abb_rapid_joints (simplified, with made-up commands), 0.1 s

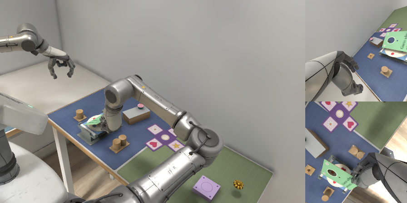R joints 86 37 -59 104 -86 82 5, 496 96 945, 14 83 -54, -10 -54 -84, 0, tips 17 44 134, 26 57 136, 7 58 135, -11 45 62. L joints 102 101 -87 117 107 -56 8, 575 409 1018, 0 0 -100, -88 48 0, 47, tips 13 -19 134, 26 -82 135, 7 -82 135, -11 -44 71. Torso joints 550. Base. Camera -104 -460 1614, 72 40 -57, 52 -85 7
T_ROB_R: MoveAbsJ [85.7,37.3,-59.1,104.3,-86.3,82.2,4.5], v10, fine, tool0;
T_ROB_R: g_MoveTo 0.0;
T_ROB_R: Set_thumb [17.4,43.9,134.1];
T_ROB_R: Set_index [26.3,57.3,135.8];
T_ROB_R: Set_middle [7.0,58.1,134.6];
T_ROB_R: Set_ring [-11.3,45.4,61.5];
T_ROB_L: MoveAbsJ [101.7,101.2,-86.7,116.6,107.2,-56.1,8.3], v10, fine, tool0;
T_ROB_L: g_MoveTo 46.7;
T_ROB_L: Set_thumb [13.5,-19.2,133.8];
T_ROB_L: Set_index [25.7,-82.2,135.0];
T_ROB_L: Set_middle [7.1,-81.9,135.1];
T_ROB_L: Set_ring [-10.7,-43.7,71.0];
Set_torso [550.2];
Set_base [0.0,0.0,0.0];

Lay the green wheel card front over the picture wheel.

T_ROB_R: MoveAbsJ [87.8,32.6,-60.8,99.7,-86.8,83.1,4.0], v300, fine, tool0;
T_ROB_R: Set_thumb [18.0,51.8,131.8];
T_ROB_R: Set_index [25.1,52.9,133.8];
T_ROB_R: Set_middle [6.6,55.9,134.3];
T_ROB_R: Set_ring [-11.4,45.4,61.5];
T_ROB_L: MoveAbsJ [101.7,101.2,-86.7,116.6,107.1,-56.1,8.4], v10, fine, tool0;
T_ROB_L: g_MoveTo 46.9;
T_ROB_L: Set_thumb [13.0,-19.4,133.7];
T_ROB_L: Set_index [25.7,-82.1,135.0];
T_ROB_L: Set_middle [7.1,-81.8,135.0];
T_ROB_L: Set_ring [-10.7,-43.5,70.6];
Set_base [-0.1,0.0,0.0];
